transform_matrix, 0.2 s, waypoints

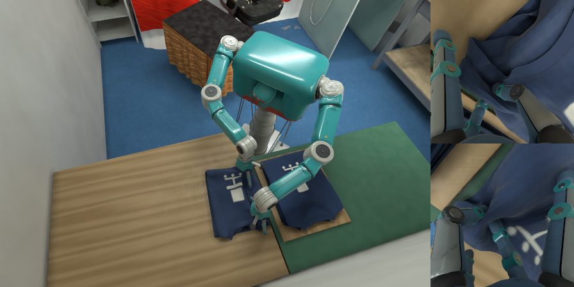R 495 104 32, 9 10 -99, 79 -62 1, 4, tips 0 -32 122, 85 0 117, 0 -14 117, -76 0 122. L 640 264 31, 3 3 -100, 77 -64 0, 2, tips 0 -9 118, 82 0 119, 0 -24 120, -83 0 119. Base. Camera 971 255 1132, -42 -28 -86, -56 83 0
right matrix: 0.612 0.786 0.085 0.495 0.780 -0.618 0.100 0.104 0.131 0.005 -0.991 0.032; gripper: 0.004; thumb: 0.000 -0.032 0.122; index: 0.085 0.000 0.117; middle: 0.000 -0.014 0.117; ring: -0.076 0.000 0.122
left matrix: 0.636 0.771 0.028 0.640 0.771 -0.637 0.030 0.264 0.041 0.003 -0.999 0.031; gripper: 0.002; thumb: 0.000 -0.009 0.118; index: 0.082 0.000 0.119; middle: 0.000 -0.024 0.120; ring: -0.083 0.000 0.119
base: 0.000 0.000 0.000

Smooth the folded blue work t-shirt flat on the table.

right matrix: 0.612 0.786 0.087 0.490 0.778 -0.618 0.114 0.109 0.143 -0.002 -0.990 0.045; gripper: 0.000; thumb: 0.000 0.001 0.104; index: 0.086 0.000 0.117; middle: 0.000 -0.043 0.082; ring: -0.075 0.000 0.122
left matrix: 0.636 0.770 0.039 0.635 0.769 -0.638 0.043 0.268 0.058 0.003 -0.998 0.043; gripper: 0.000; thumb: 0.000 -0.030 0.097; index: 0.085 0.000 0.117; middle: 0.000 0.012 0.095; ring: -0.085 0.000 0.117
